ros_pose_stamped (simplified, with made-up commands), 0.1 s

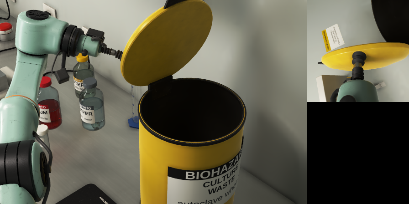R 811 379 478, 58 -80 -18, 2 24 -97, 0. Camera 224 -354 1053, 54 59 -60, 74 -68 0
pose: {position: {x: 0.8109, y: 0.3794, z: 0.4776}, orientation: {x: -0.178, y: 0.749, z: -0.589, w: 0.245}}
gripper: {position: 0.0000}

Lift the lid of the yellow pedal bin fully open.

pose: {position: {x: 0.7983, y: 0.3686, z: 0.4794}, orientation: {x: -0.198, y: 0.744, z: -0.583, w: 0.260}}
